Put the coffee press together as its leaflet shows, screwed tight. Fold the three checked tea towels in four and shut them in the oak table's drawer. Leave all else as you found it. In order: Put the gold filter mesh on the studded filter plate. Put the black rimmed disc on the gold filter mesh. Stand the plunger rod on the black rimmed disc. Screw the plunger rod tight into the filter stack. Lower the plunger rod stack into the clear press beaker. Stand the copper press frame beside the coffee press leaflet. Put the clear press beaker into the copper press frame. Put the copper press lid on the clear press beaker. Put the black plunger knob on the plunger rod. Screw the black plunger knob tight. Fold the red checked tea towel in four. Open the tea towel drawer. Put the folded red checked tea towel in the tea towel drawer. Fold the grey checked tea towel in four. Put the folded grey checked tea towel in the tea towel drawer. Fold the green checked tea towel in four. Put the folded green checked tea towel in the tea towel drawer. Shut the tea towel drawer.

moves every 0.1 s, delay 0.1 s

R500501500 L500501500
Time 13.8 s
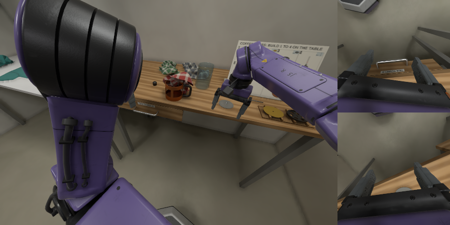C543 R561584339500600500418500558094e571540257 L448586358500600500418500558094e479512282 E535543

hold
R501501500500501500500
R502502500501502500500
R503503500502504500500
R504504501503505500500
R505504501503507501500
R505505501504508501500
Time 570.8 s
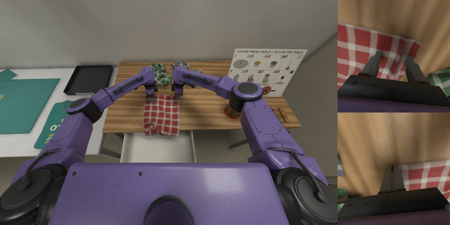C562 R516667368500600500503500400004e569585309 L471667365499600500497500600060e418599302 E500562

hold
hold
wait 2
L500503501
L500503501500500500491
hold
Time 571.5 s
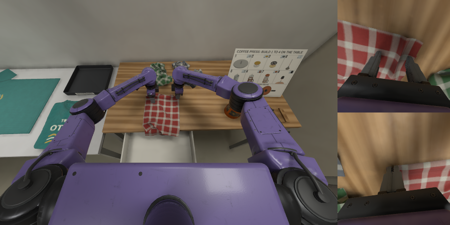C562 R516667368500600500503500400004e569585309 L473668366500600500497500600060e420601302 E500562

L500503500
R500501501
L500503500499500500492
hold
hold
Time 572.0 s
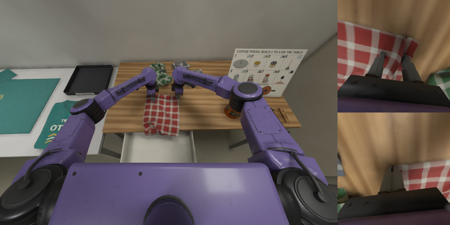C562 R516667368500600500503500400004e569585309 L473668366500600500497500600043e420601303 E500562

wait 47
L500503500500500500490
hold
hold
hold
L500503500499500500492
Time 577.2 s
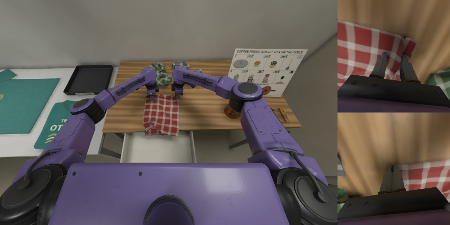C562 R516667368500600500503500400004e569585309 L473668366500600500497500600033e420600303 E500562

hold
hold
L500503500500500500500
L500503501500500500492
hold
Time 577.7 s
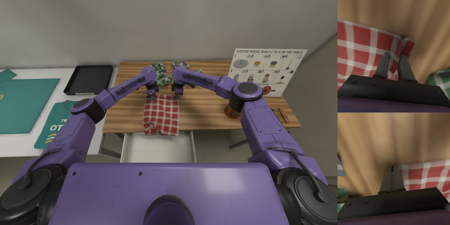C562 R516667368500600500503500400004e569585309 L473668367500600500497500600025e420600303 E500562

L500503500500500500497
hold
L499504500500500500494
hold
L499503500499500500497
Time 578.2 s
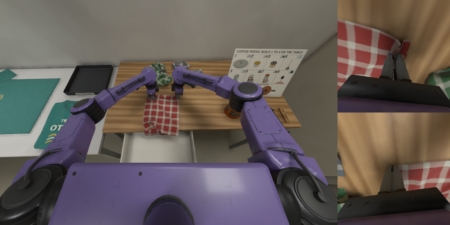C562 R516667368500600500503500400004e569585309 L473668367500600500497500600009e420600303 E500562

hold
L500503500500500500505
hold
hold
hold
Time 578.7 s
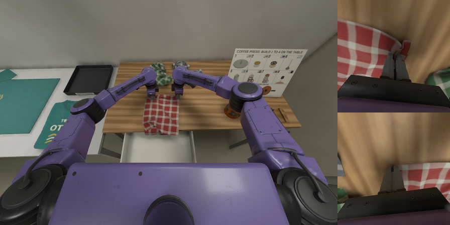C562 R516667368500600500503500400004e569585309 L473668367500600500497500600008e420600303 E500562

L500503500499500501495
hold
hold
L500503500500500500500
hold
hold
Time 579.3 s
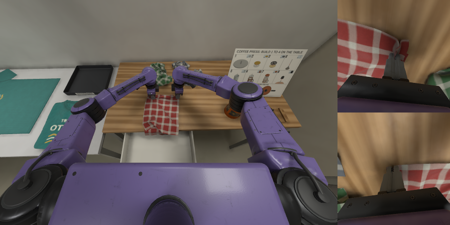C562 R516667368500600500503500400004e569585309 L473668367499600500497500600002e421600303 E500562

R500498500 L500500500500500500490
R500494500 L500496500
R499488499 L499489499
R499484498500499500500 L499482498500500499500
R499480497 L499478496e492494500
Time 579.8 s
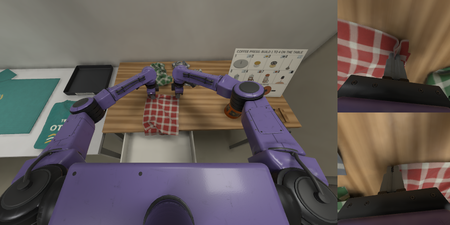C562 R516665368500600500503500400004e569584309 L473667366499600500497500600002e420599303 E500562

R498478496 L500477495
R498478495 L500478495
R499479494e510490499 L499478495
R499480493 L499478494
R499480493 L500479493
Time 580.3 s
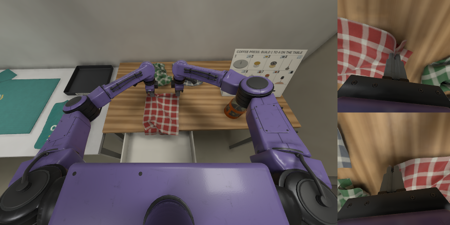C562 R515656366500600500503500400004e573578309 L472657365500600500497500600002e416596303 E500562

R499484494 L499483494
R500488495 L500488495
L500494497
R500498499 L500498499
hold
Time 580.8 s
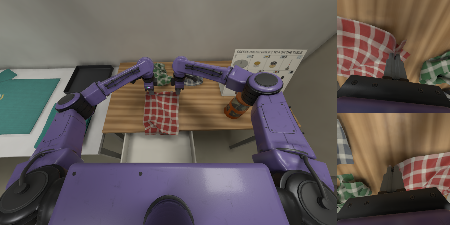C562 R515649364500600500503500400004e576575309 L472650363500600500497500600002e413593303 E500562

hold
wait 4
R500505502 L500502501
R500510505 L500504502e503505500
R500517508 L500507504
R500522510 L500509505
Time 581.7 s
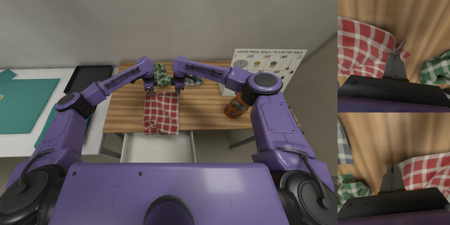C562 R515650364500600500504500400004e575575309 L472650363500600500497500600002e413593303 E500562

R501525511 L501510506
R501527511 L501511506
R501527511 L501511506
R500527510e486519498 L501510506
R499523508 L501509505
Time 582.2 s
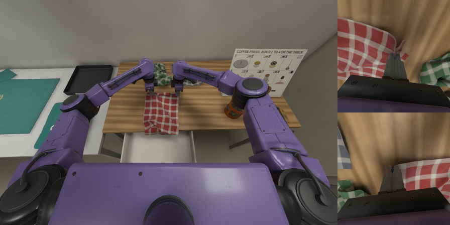C562 R515660369500600499503499400004e569581309 L472654365500600500497500600002e416595303 E500562

R499518505 L500507504
R500511503
L500502501
hold
hold
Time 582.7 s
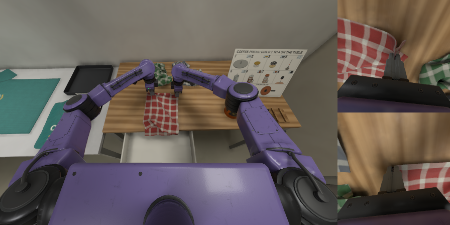C562 R515666372499600500503500400004e565586309 L473656367500600500497500600002e418596304 E500562

hold
hold
hold
R500499499
hold
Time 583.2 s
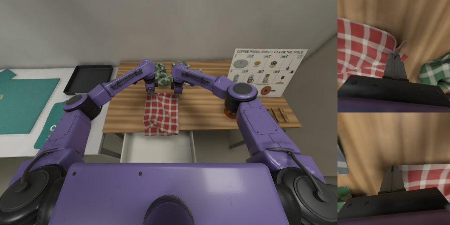C562 R515667371500600500503500400004e565586309 L473656367500600500497500600002e417595304 E500562

R500500500 L500501500
hold
hold
R500500500500500500540
R500500500500500500540
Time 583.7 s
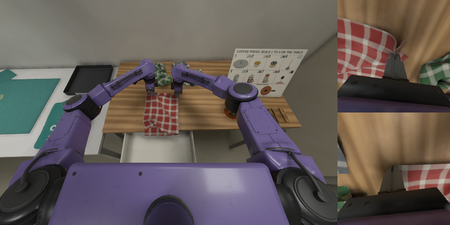C562 R515667371500600500503500400004e565586309 L473656367500600500497500600002e417595304 E500562

R500500500500500500540
R500501500500500500522
hold
hold
R500499500
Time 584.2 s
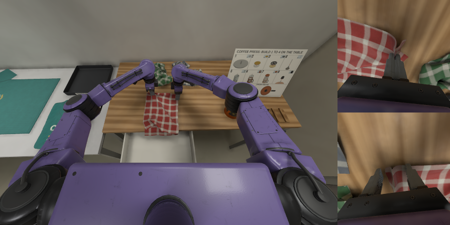C562 R515667371500600500503500400056e565586309 L473656367500600500497500600002e417595304 E500562

R501492499
R503483499
R506474497
R509469495
R514467491e530481497
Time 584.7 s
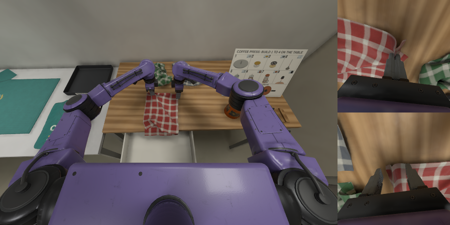C562 R516660371500600500503500400056e568583309 L473656367500600500497500600002e417595304 E500562

R517468487500501500500
R519474485
R517479485
R511488489
hold
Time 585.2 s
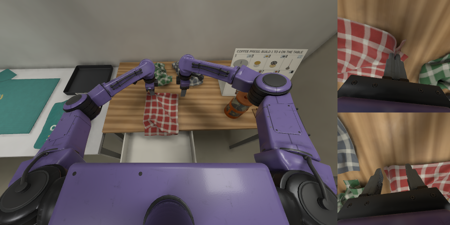C562 R523648365500600501503501400056e580574308 L473656367500600500497500600002e417595304 E500562

hold
L499501500
hold
hold
hold
R501502500
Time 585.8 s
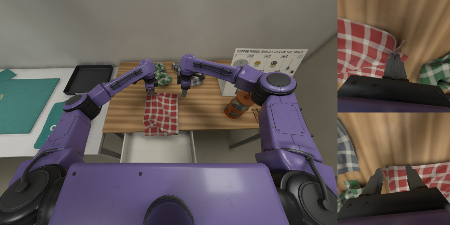C562 R524647364500600500503500400056e582573307 L473656367500600500497500600002e417595304 E500562

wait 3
R500501500
hold
hold
L505503498
L509506496500500501500
L512510494
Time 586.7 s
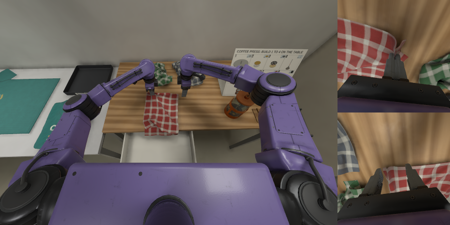C562 R524647364500600500503500400056e582573307 L473656367500600500497500600002e417595304 E500562

L511514494
L508518494e506510497
L504521495
L501521496
L500519497
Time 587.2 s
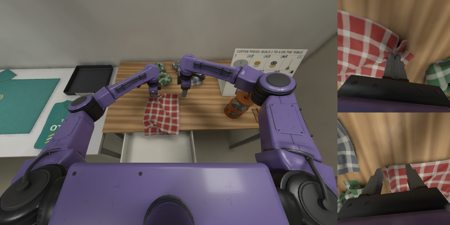C562 R524648364500600500503500400056e582573307 L477662364499600500497500600002e420598303 E500562

L500513498
hold
hold
hold
hold
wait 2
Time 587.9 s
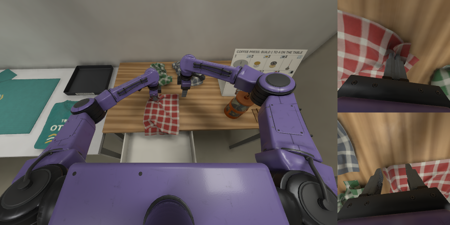C562 R524648364500600500503500400056e582574307 L477667363499600500497500600002e421600303 E500562

L500501501
hold
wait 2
L500501500500500500540
L500501500500500500540
L500501500500500500540
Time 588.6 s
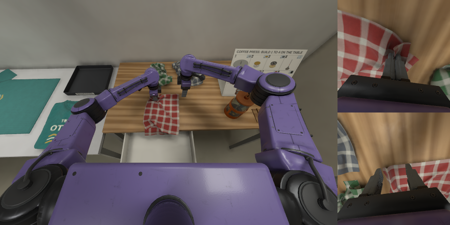C562 R524648364500600500503500400056e582574307 L477667364499600500497500600020e421600303 E500562

L500501500500500500521
hold
hold
L500499499
L500492499
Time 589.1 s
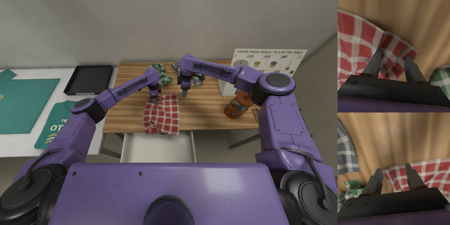C562 R524648364500600500503500400056e582574307 L477667364499600500497500600056e421600303 E500562

L498484497
L496474492e485492499
L493468484e477491496
L489468471500500499500e467491491
L484473458e459490486
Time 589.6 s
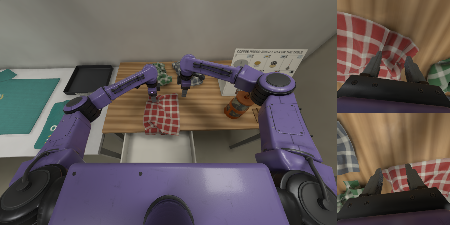C562 R524648364500600500503500400056e582573307 L475657360500600500497499600056e416597302 E500562

L481481446e454492480
L480488440e456493477
L482494439e460495475
L484500440e465496475
L486504443e470499475
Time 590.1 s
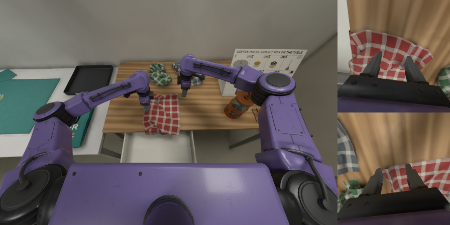C562 R524648365500600500503500400056e582574307 L468650338501600501497499600056e398594294 E500562

L487507447
L490508456
L493508468
L496505482
L498503492
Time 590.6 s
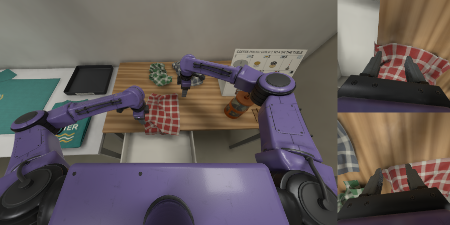C562 R524648365500600500503500400056e582573308 L463652319501600501497499600056e387593285 E500562

hold
hold
hold
L501502500500497500494
L502503500500494500500
L503507500500489500500
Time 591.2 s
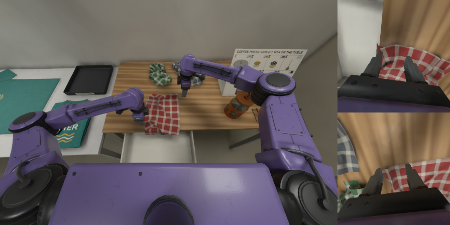C562 R524648364500600500503500400056e582573307 L463653317500600500496500600050e386593284 E500562

L504512500499485500500e504507501
L504517499499483500500
L504521499499482500500
L503525500500484500500
L502528500500486501500
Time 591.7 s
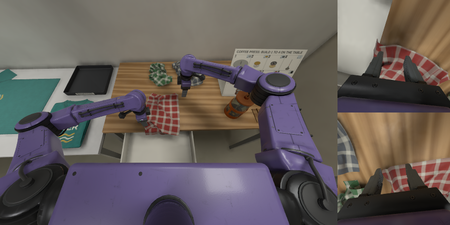C562 R524648364500600500503500400056e582574307 L464658317500600499475501597050e388596284 E500562

L502527499500491500500e505513498
L501523500
L501516499
L500508500501500500500
hold
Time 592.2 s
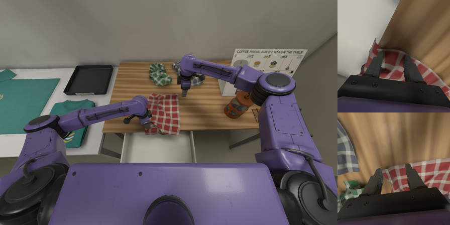C562 R524648364500600500503500400056e582573307 L465668317500600499463501593050e389600284 E500562

hold
hold
L500503500
L500504500500500500490
hold
hold
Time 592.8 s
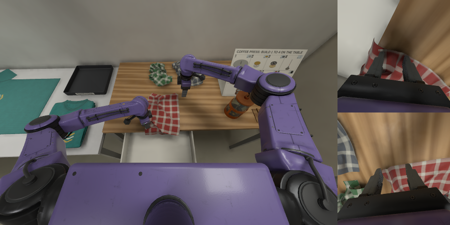C562 R524648365500600500503500400056e582573307 L465668317500600500463500593040e390600284 E500562

hold
L499504500500500500490
hold
L499504500500500500490
hold
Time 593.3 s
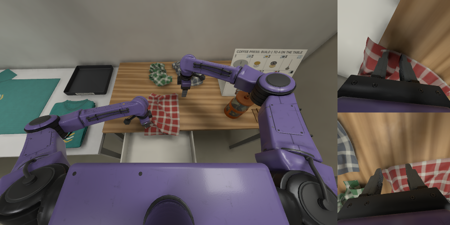C562 R524648365500600500503500400056e582573308 L465668318500600500463500593030e389600284 E500562

L499504500499501500490
hold
L499504500500500501493
L499504500500500501493
L499504500500500501495
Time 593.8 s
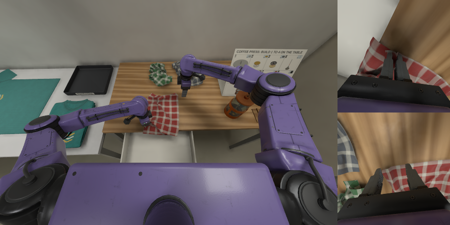C562 R524648365500600500503500400056e582573308 L465668318500600499463501593010e389600284 E500562

L499504500500500500495
L499504500500500500495
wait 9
L499500499500503500500
L499496499500506500500
L499492499500509500500
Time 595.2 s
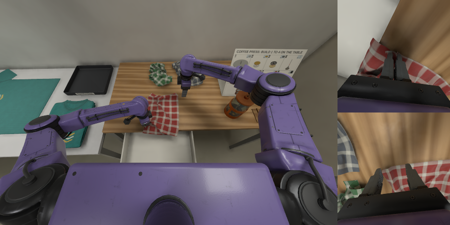C562 R524648365500600500503500400056e582573307 L465668317500600500464500593008e389600284 E500562

L500489499500510500500
L500488498500510500500
L501489498500509500500e498497500
L500493499500506500500e499499499
hold
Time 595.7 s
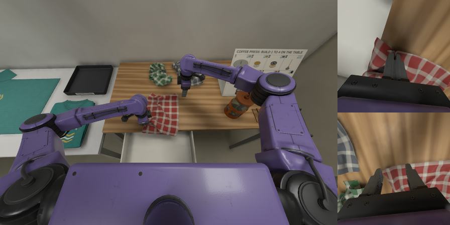C562 R524648365500600500503500400056e582573307 L465663317500600500478500598004e388598284 E500562

hold
hold
hold
L500496499500503500500
L499491498500507500500
L498486497500510500500
